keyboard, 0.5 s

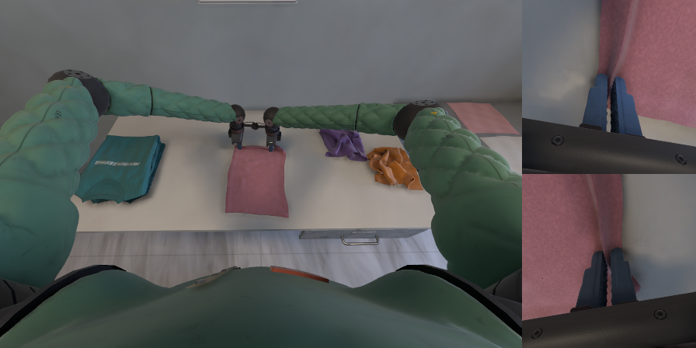R 53 762 663, 0 100 1, 8 -1 100, 6. L -113 762 679, 0 100 0, -8 0 -100, 6. Base. Head 0 56. Camera 1578, 0 84 55, 100 0 0

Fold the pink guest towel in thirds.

R> a1 r21 s11 i4 L> a1 r22 s12 i4
